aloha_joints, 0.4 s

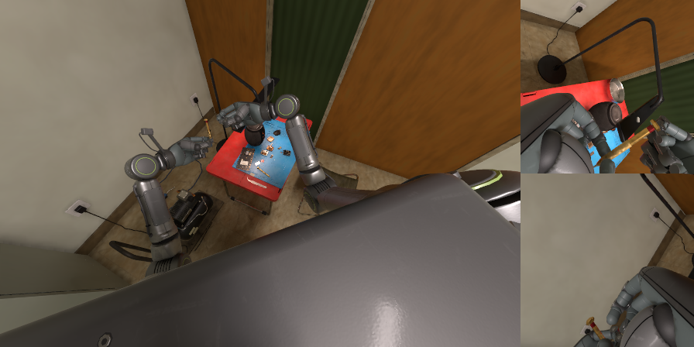R joints 24 9 111 61 -80 68, 610 -40 379, -18 97 -16, 92 11 -38, 9, tips 21 36 128, 21 75 130, 8 52 88, -12 48 79, -26 47 71. L joints 16 -5 113 46 -82 75, 590 -11 318, -4 -100 -7, -83 -1 56, 0, tips 21 -44 127, 22 -65 129, 8 -53 75, -12 -51 67, -26 -49 61. Torso joints 531. Camera 119 -23 804, 49 -18 -85, -33 -94 0
[0.280, -0.086, 1.977, 0.796, -1.423, 1.304, 0.00, 0.021, -0.044, 0.127, 0.022, -0.065, 0.129, 0.008, -0.053, 0.075, -0.012, -0.051, 0.067, -0.026, -0.049, 0.061, 0.426, 0.153, 1.941, 1.064, -1.391, 1.188, 0.08, 0.021, 0.036, 0.128, 0.021, 0.075, 0.130, 0.008, 0.052, 0.088, -0.012, 0.048, 0.079, -0.026, 0.047, 0.071, 0.531]

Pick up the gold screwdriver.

[0.390, -0.046, 1.862, 0.827, -1.525, 1.110, 0.00, 0.021, -0.049, 0.124, 0.023, -0.058, 0.126, 0.008, -0.053, 0.075, -0.012, -0.051, 0.067, -0.025, -0.049, 0.060, 0.454, 0.180, 1.919, 1.118, -1.364, 0.816, 0.08, 0.021, 0.036, 0.128, 0.021, 0.075, 0.129, 0.008, 0.052, 0.088, -0.012, 0.048, 0.078, -0.025, 0.047, 0.071, 0.531]
